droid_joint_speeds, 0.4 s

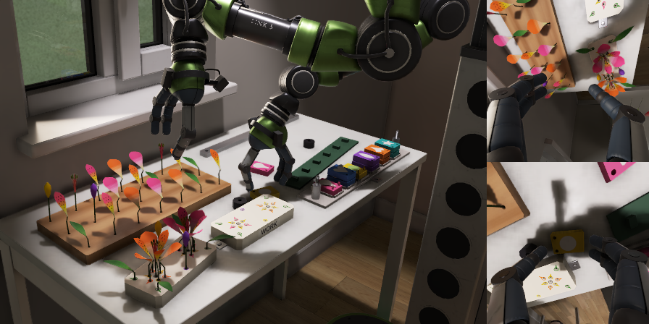R joints -57 2 70 18 -34 153, 303 151 42, 0 0 -100, -30 -95 0, 64, tips 0 -41 146, 12 40 147, -12 40 147. L joints 30 -14 117 -32 -112 -56, 317 422 221, 24 14 -96, -92 35 -18, 64, tips 0 41 146, 12 -40 147, -12 -40 147. Torso joints 789. Base. Camera -373 1028 608, 59 -69 -43, -75 -66 4

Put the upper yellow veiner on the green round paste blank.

[0.00, 0.06, -0.19, 0.09, 0.11, -0.12, 0.49, 0.000, 0.000, 0.000, 0.000, 0.000, 0.000, 0.000, 0.000, 0.000, 0.00, 0.00, 0.00, 0.00, 0.00, 0.00, 0.49, 0.000, 0.000, 0.000, 0.000, 0.000, 0.000, 0.000, 0.000, 0.000, 0.000, 0.000, 0.000, 0.000]
